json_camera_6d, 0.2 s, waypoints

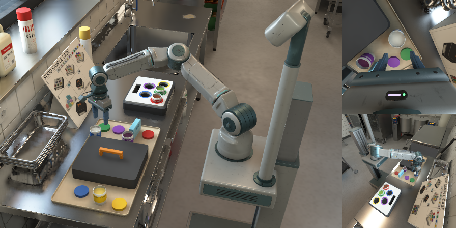R -318 21 1861, -5 81 58, -74 -42 52, 61. Base. Camera 1217, 4 -81 -58
{"arm": {"position": [-0.318, 0.021, 1.861], "rotation": [-0.671, 0.406, -0.620, -0.739, -0.422, 0.524], "gripper": 0.061}, "base": [0.000, 0.000, 0.000]}

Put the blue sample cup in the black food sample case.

{"arm": {"position": [-0.342, 0.044, 1.843], "rotation": [-0.679, 0.401, -0.615, -0.733, -0.429, 0.528], "gripper": 0.061}, "base": [0.000, 0.000, 0.000]}
